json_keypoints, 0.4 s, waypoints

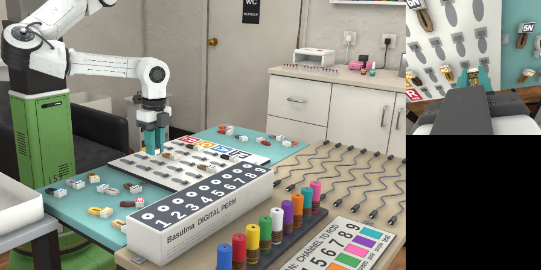R 657 -77 67, 0 0 -100, 0 -100 0, 24. Base. Camera 1502 -888 494, -60 73 -31, 77 64 2
{"arm": {"points": [656.7, -76.7, 186.7, 656.7, -54.5, 66.7, 656.9, -98.7, 66.7]}, "base": [0.0, 0.0, 0.000]}

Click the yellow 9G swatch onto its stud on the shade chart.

{"arm": {"points": [659.2, -108.7, 160.6, 660.0, -98.4, 40.6, 660.0, -118.4, 40.6]}, "base": [-0.1, 0.0, 0.000]}
